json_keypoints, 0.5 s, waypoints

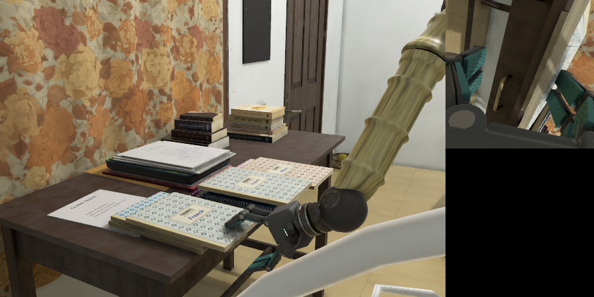R 1012 -127 -3, 72 -47 -52, 43 -28 86, 92. Base. Camera 1116 668 426, -7 -96 -27, -100 8 -1
{"arm": {"points": [926.5, -70.7, 59.0, 988.3, -111.5, -50.7, 1036.3, -143.2, 45.1]}, "base": [0.0, 0.0, 0.000]}

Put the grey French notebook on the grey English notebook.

{"arm": {"points": [919.5, -66.0, 50.7, 1010.7, -126.7, -10.0, 1023.6, -135.1, 60.0]}, "base": [-0.2, 0.0, 0.000]}
